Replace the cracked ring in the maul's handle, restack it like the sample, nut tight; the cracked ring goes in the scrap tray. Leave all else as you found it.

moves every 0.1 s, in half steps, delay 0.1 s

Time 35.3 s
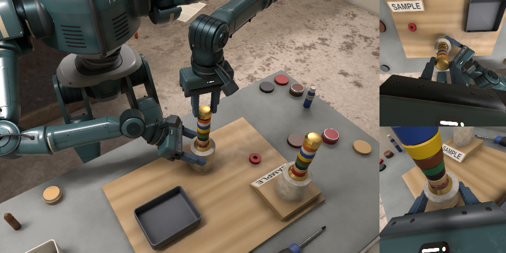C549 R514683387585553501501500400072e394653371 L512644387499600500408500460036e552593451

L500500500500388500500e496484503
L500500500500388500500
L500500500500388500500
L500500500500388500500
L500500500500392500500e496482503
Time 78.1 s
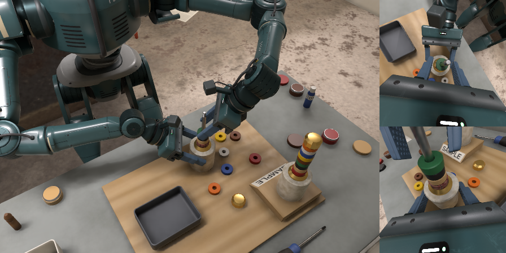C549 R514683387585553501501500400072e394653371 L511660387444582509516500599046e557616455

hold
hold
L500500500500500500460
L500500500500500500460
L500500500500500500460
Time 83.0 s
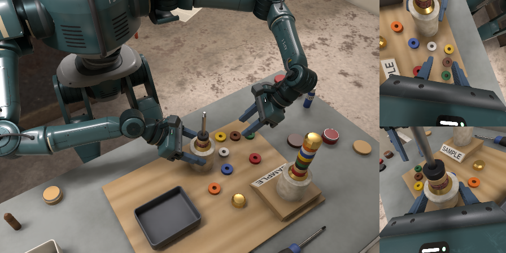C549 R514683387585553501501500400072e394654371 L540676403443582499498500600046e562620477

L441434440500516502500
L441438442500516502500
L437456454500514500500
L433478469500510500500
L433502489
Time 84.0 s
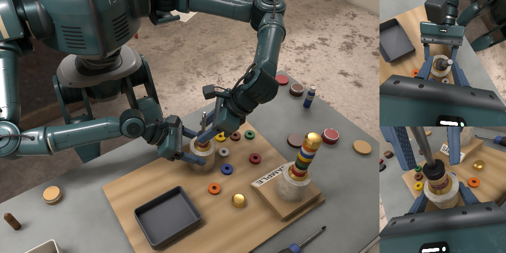C549 R514683387585553501501500400072e394654371 L511664387444582509516500599046e557618455

hold
L502500500500500500460
L500500500500500500460
L500500500500500500460
L500500500500500500463
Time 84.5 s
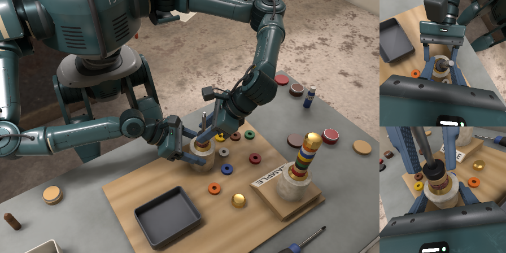C549 R514683387585553501501500400072e394654371 L510664387444582509516500599033e557618455

hold
hold
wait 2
L500490500e500490500
L500474500e500480498
L500450500
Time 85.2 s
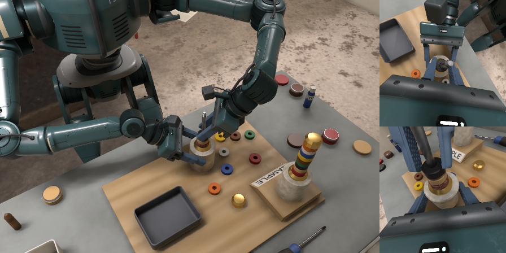C549 R514683387585553501501500400072e394654371 L510663387444582509516500599029e557617455

L500430500
L500412500
L500408500
L506420503
L513442508
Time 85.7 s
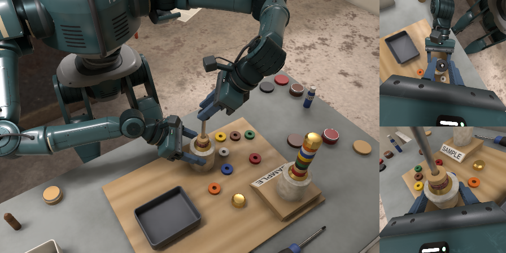C549 R514683387585553501501500400072e394653371 L511642387444582509516500599029e557609455

L532466516500496502500
L552490523500492500500
L555518525500490500500
L549542524500488500500
L534570516502488500500e513522542
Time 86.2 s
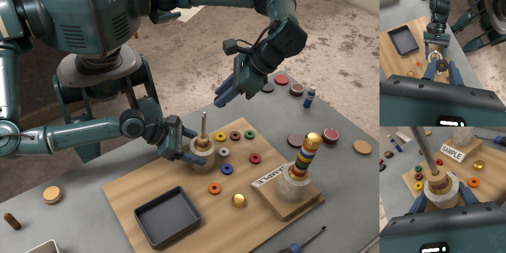C549 R514683387585553501501500400072e394653371 L521639392443582505510500600029e559608461

L519590508500486500500e509522527
L512600503500486498500
L510602501500486500500
L508602501500488500500
L506602503500488500500
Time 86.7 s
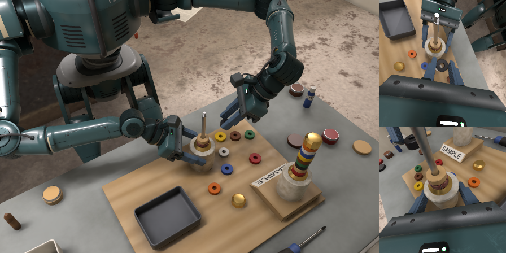C549 R514683387585553501501500400072e394653371 L526661394443582499498500600029e562615469

L504598501498490498500
L504592501498492498500
L502572500500496500500
L500552500
L500532500
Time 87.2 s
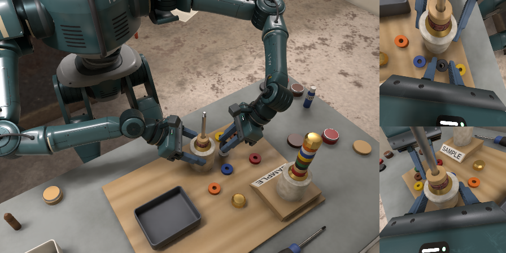C549 R514683387585553501501500400072e394653371 L527687394443582495490500600029e561624470

L500516500
hold
L500502500500500500517
hold
hold
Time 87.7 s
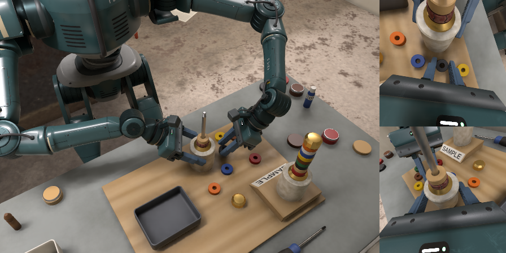C549 R514683387585553501501500400072e394653371 L527691394443582495490500600034e561626470

hold
hold
hold
L500488500e502488500
L500476500
L499456496500502500500
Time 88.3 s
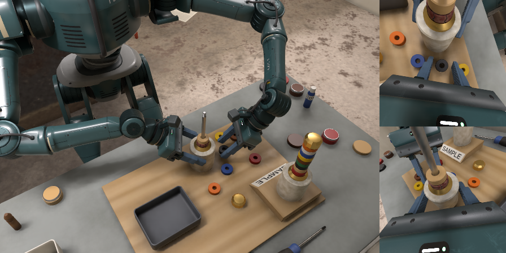C549 R514683387585553501501500400072e394653371 L527690394443582495490500600046e561625470

L495438489500508500500
L493422479500516500500
L488416470500524500500
L482420469500528500500
L477432473500528500500
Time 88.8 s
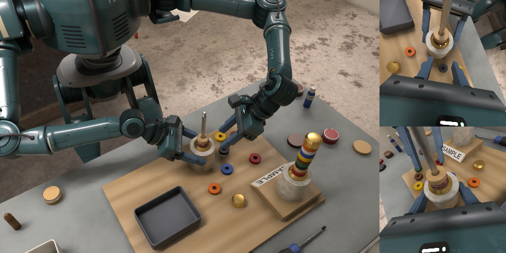C549 R514683387585553501501500400072e394653371 L525672390443582501502500600046e560620464

L466458482500518500500
L457484490500508500500e493488479
L451508502
L451520506
L465526506
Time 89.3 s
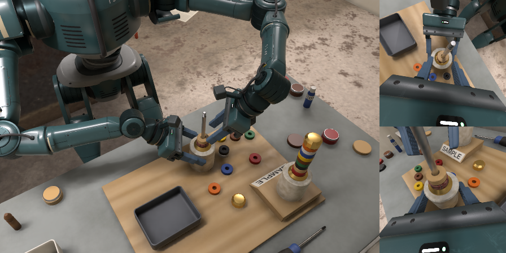C549 R514683387585553501501500400072e394653371 L515663386444582509516500599046e558616455

L481522504
hold
L500504500
hold
L500500500500502500460
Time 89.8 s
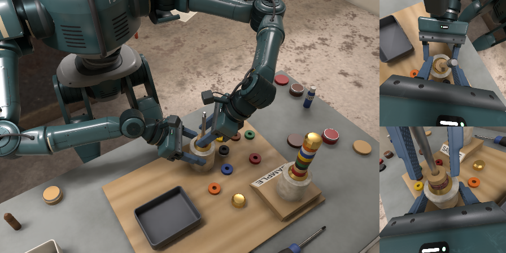C549 R514683387585553501501500400072e394653371 L510667387444582509516500599046e557618455

L500500500500502500460
L500500500500500500460
L500500500500500500466
hold
hold
hold
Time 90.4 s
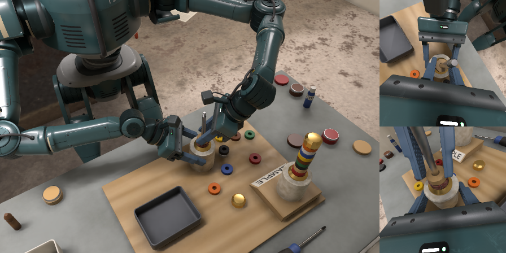C549 R514683387585553501501500400072e394653371 L510667387444582510517500599030e557618455

hold
L500488500
L500472500
L500448500
L500426500
L500408500
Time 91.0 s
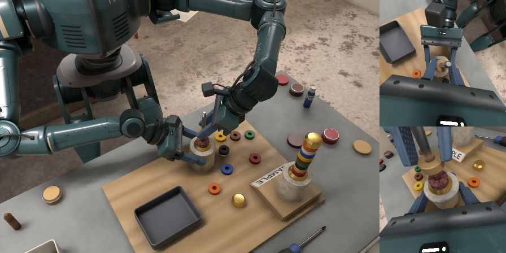C549 R514683387585553501501500400072e394653371 L510661387444582510517500599030e557616455

L500402500e497460496
L502412498e495462493
L508430497502498502500e495470493
L528458489502496502500e496484498
L549484480500492500500e497490496
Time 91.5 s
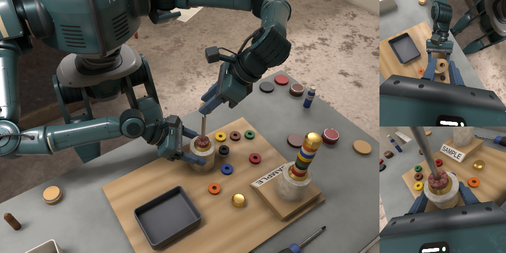C549 R514683387585553501501500400072e394653371 L512637386443582509516500599030e557607454

L557510477500490500500e499502496
L557532477500490500500
L543562481500488498500
L526588487500486498500
L515602494498486500500
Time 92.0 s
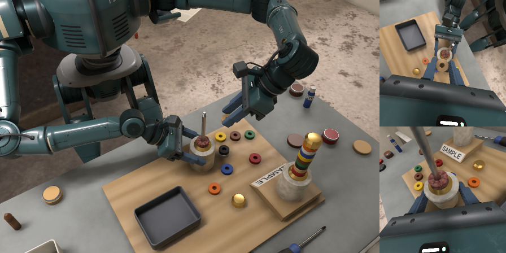C549 R514683387585553501501500400072e394653371 L525646381443582504506499600030e556609453

L511604495498486500500
L511606495500486500500
L509604495500486500500
L506602497500488500500e499530506
L504594499500492498500e496530499
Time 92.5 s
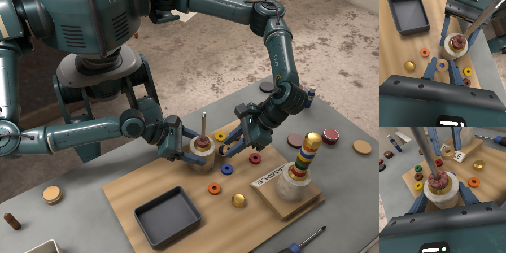C549 R514683387585553501501500400072e394653371 L528671379442582497494499600030e558620456

L502574498e494526497
L500556500
L500532500
L500518500
hold
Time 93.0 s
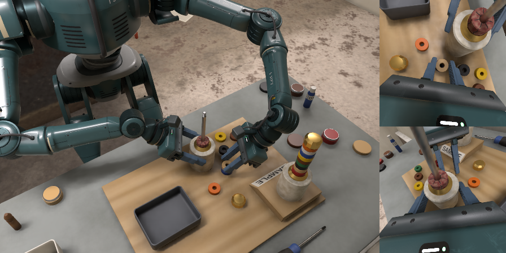C549 R514683387585553501501500400072e394653371 L528690379443582495491499600030e556627455

L500502500500500500516
hold
hold
hold
hold
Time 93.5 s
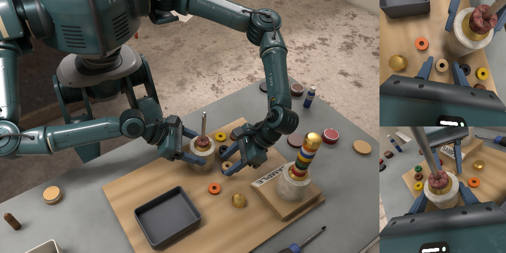C549 R514683387585553501501500400072e394653371 L528691379443582495490499600046e556627455

hold
L500486500
L500470500
L495446505498506500500
L491424511498514500500
L484412518500524500500
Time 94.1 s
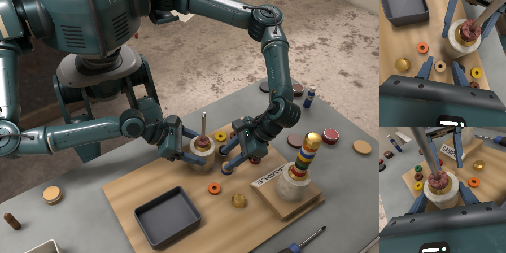C549 R514683387585553501501500400072e394653371 L528682380443582496494500600046e557625456

L473414523502532500500
L463434522502528500500
L455462520500520502500
L443494517500510502500
L442518513
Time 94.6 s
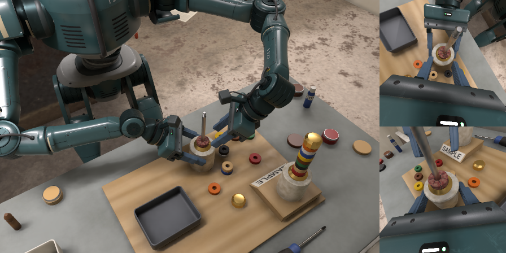C549 R514683387585553501501500400072e394653371 L518665385444582509516501599046e557618455

L457528507e499502496
L477524503e499502496
L492512501
hold
hold
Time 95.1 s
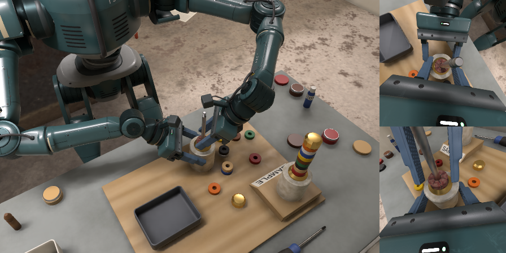C549 R514683387585553501501500400072e394653371 L510670387443582509516500599046e557619455

L502500500500500500460
L502500500500500500460
L500500500500500500460
L500500500500500500466
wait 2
L500488500
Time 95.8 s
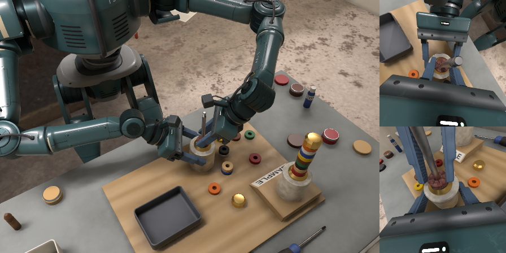C549 R514683387585553501501500400072e394653371 L510670387443582509516500599033e557619455

L500472498
L500446498
L500422500
L500404500
L498396500
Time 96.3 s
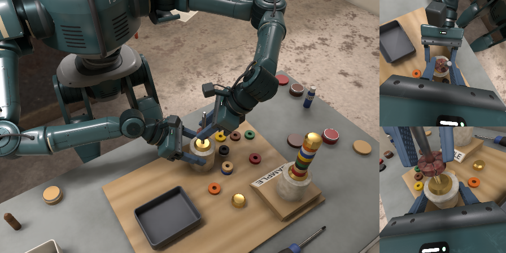C549 R514683387585553501501500400072e394653371 L510659387443582509516500599033e558615455

L498406498
L497420494e492464487
L489450474500494500500e487472476
L480476453500488500500e482480467
L471506430500482500500e476496455
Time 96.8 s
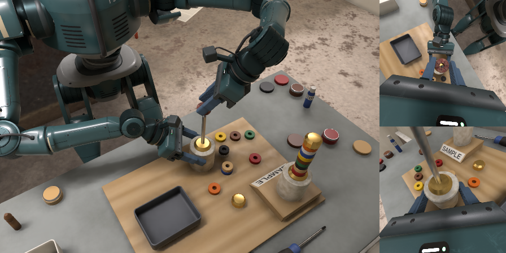C549 R514683387585553501501500400072e394653371 L510637386444582509516500599033e556606452

L464528415500476500500
L464554415500472500500
L469572424498472500500
L473584430498472500500
L472588432498472500500
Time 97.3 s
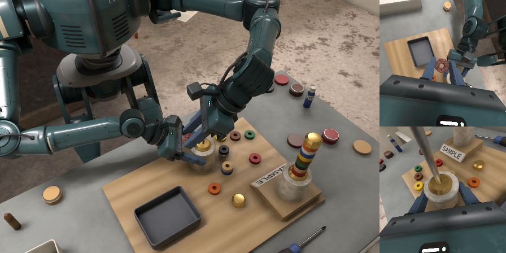C549 R514683387585553501501500400072e394653371 L502644366443582498496499600033e548609439

L474588434498472500500
L476586436498474500500
L479584445500478500500
L483578456500482500500
L491556473498488500500e483522488
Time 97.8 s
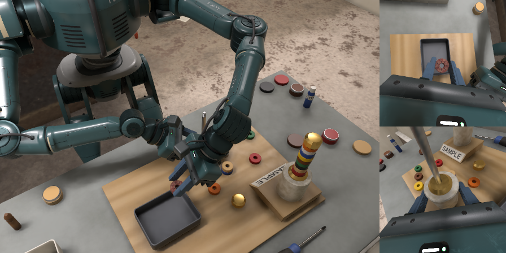C549 R514683387585553501501500400072e394653371 L494669347445582484470499595033e540619429

L497536490e494510497
L500518498
hold
hold
hold
hold
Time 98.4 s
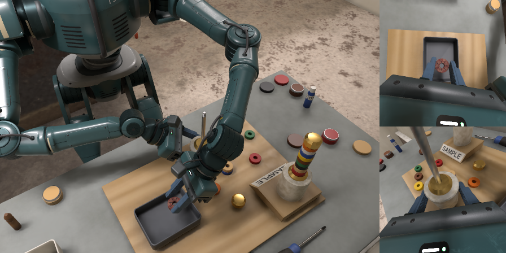C549 R514683387585553501501500400072e394654371 L492678343446582480465500594033e538623427

L502510502
L505522505
L509540509
L511554511
L509554507
L504542502
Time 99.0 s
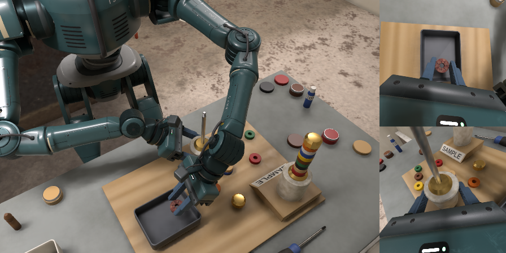C549 R514683387585553501501500400072e394654371 L494686345446582480465500594033e538627428

L500526500
L500516500
hold
L500502500500500500513
hold
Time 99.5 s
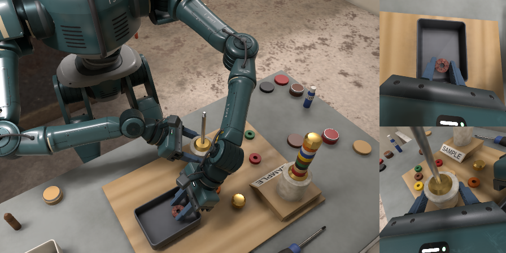C549 R514683387585553501501500400072e394654371 L495692345446582480465500594033e537630428

hold
hold
hold
hold
L500488500500500500504
L502472500
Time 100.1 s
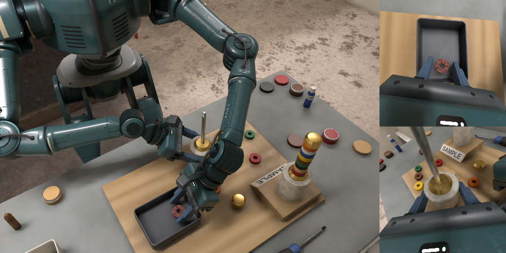C549 R514683387585553501501500400072e394654371 L494692345446582480465500594046e537630428

L504450502
L507440505
L522450517500494500500
L542470532500486500500
L564488549500480500500
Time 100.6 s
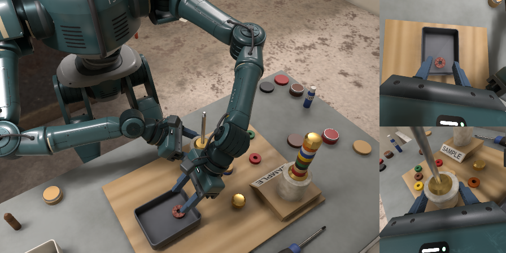C549 R514683387585553501501500400072e394654371 L497681347447582479463500593050e542624431

L577500558500476500500
L583504561500474500500e554488585
L585502563500474500500e547484589
L587502563500476500500
L585504563502476500500
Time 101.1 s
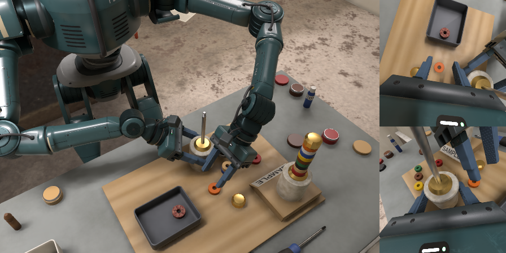C549 R514683387585553501501500400072e394653371 L520680364454582466441501581050e556620453

L586506565502474500500
L584506565500474500500
L586504565500474500500
L583504561500476500500
L566512549500480500500
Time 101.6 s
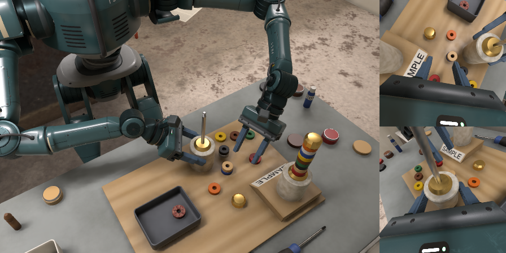C549 R514683387585553501501500400072e394653371 L543681382463582456423500564050e562620477

L550522537500484500500
L530526520502490500500
L511526505
L502518500500500500500
hold
